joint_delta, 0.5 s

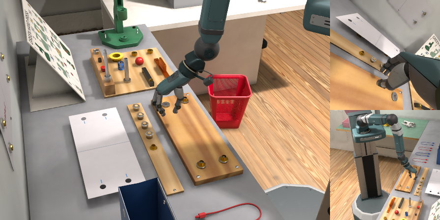R joints -41 72 101 -30 0, 448 357 52, 0 0 -100, 75 66 0, 24, tips 15 27 125, 24 66 126, 6 66 126. Torso joints 873. Base. Camera -135 1216 811, 46 -66 -59, -82 -57 0

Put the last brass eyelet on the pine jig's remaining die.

R411543363590506500i500500500m500500500 B500500500
